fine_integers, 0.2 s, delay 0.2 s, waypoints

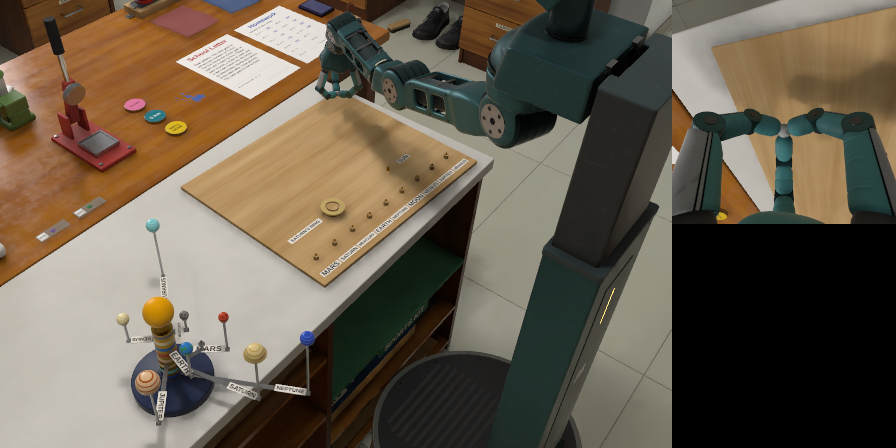R 680 -250 65, 0 0 -100, -74 68 0, 10, tips 0 -13 136, 11 7 136, -11 7 136. Base. Camera -352 1035 1167, 45 -57 -69, -77 -64 2
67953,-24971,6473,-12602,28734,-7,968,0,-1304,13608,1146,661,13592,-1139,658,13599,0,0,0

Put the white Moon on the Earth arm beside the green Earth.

67952,-24945,8683,-12719,28785,-56,0,0,-1075,13487,851,543,13424,-849,492,13431,-3,0,-1
